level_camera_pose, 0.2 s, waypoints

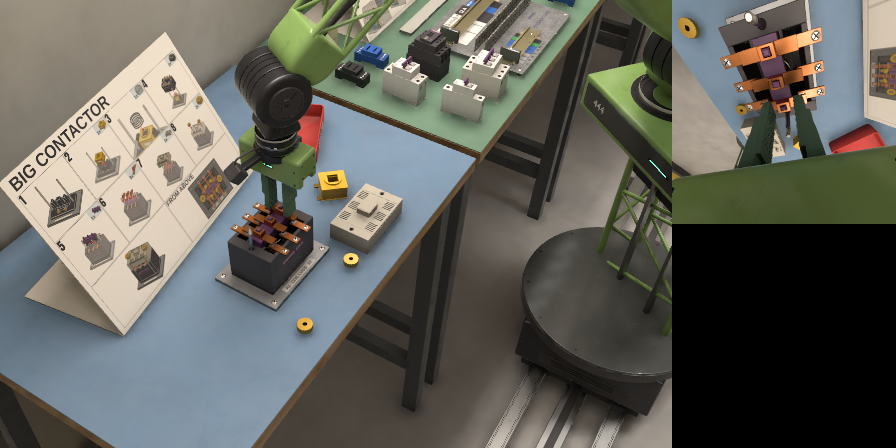R -83 918 934, 0 100 0, -85 0 53, 25. Base. Camera 1024, 1 71 70, 100 -1 0
R479729483500600500415500553025 B500500500

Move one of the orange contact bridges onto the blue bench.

R480731484500600500415500553024
